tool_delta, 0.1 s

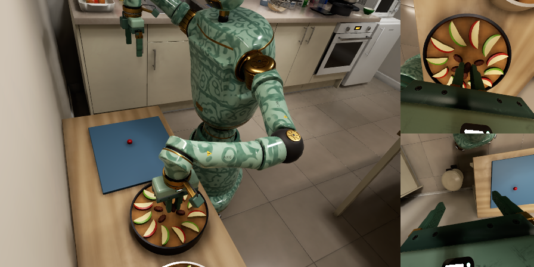R -207 433 987, 0 100 0, 51 0 -86, 110. L 10 623 401, 0 100 0, -91 0 -41, 15. Base. Camera 704, 9 65 76, 99 -14 0

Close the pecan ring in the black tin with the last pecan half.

R500500500 L519502510500501498498 B500500500
